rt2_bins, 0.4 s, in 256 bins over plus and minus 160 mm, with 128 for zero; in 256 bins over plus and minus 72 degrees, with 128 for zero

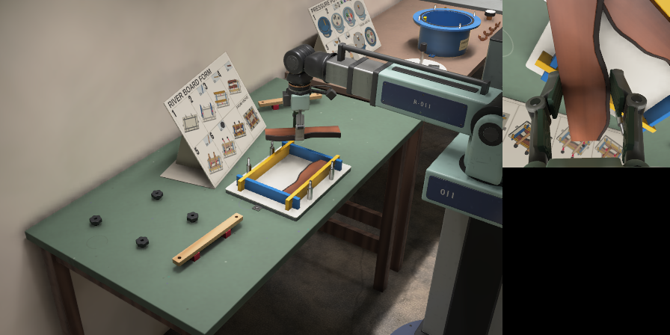R 20 -568 119, 0 1 -100, 77 64 0, 50. Base. Camera 1364 266 994, -67 -51 -54, -59 80 -1

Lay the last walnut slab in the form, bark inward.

0 161 128 129 127 128 158 149 128 128 128
